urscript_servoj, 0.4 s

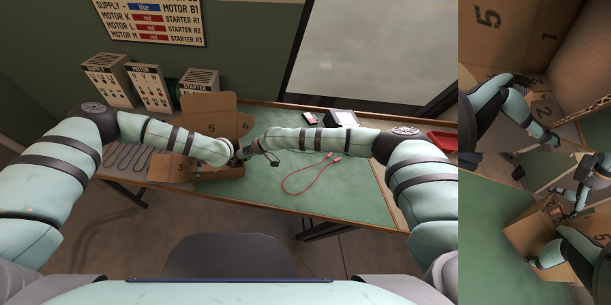R joints 70 45 -88 91 110 -32 -48, 465 -51 871, 22 8 -97, -11 99 5, 5, tips 12 30 104, 17 47 104, 3 48 104. L joints 83 31 -98 103 106 -136 157, 420 142 917, -21 48 -85, -92 -39 1, 81, tips 12 21 97, 18 -99 99, 3 -99 100. Torso joints 310. Base. Head 0 50. Camera 100 -1 1431, 59 0 -81, 0 -100 0
servoj([1.2130, 0.7870, -1.5396, 1.5879, 1.9158, -0.5508, -0.8349]) # right
rq_move(241) # right
set_thumb([0.012, 0.030, 0.104]) # right
set_index([0.017, 0.047, 0.104]) # right
set_middle([0.003, 0.048, 0.104]) # right
servoj([1.4457, 0.5415, -1.7018, 1.8027, 1.8449, -2.3749, 2.7376]) # left
rq_move(0) # left
set_thumb([0.012, 0.021, 0.097]) # left
set_index([0.018, -0.099, 0.099]) # left
set_middle([0.003, -0.099, 0.100]) # left
set_torso([0.310])
set_base([0.000, 0.000, 0.0000])
set_head([0.0011, 0.8744])

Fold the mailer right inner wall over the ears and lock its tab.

servoj([1.1975, 0.7802, -1.5351, 1.5782, 1.9136, -0.5454, -0.8502]) # right
rq_move(255) # right
set_thumb([0.013, 0.039, 0.102]) # right
set_index([0.017, 0.043, 0.103]) # right
set_middle([0.003, 0.046, 0.103]) # right
servoj([1.4378, 0.5415, -1.6998, 1.7938, 1.8481, -2.3705, 2.7265]) # left
set_thumb([0.014, 0.021, 0.098]) # left
set_index([0.003, -0.096, 0.097]) # left
set_middle([0.018, -0.093, 0.100]) # left
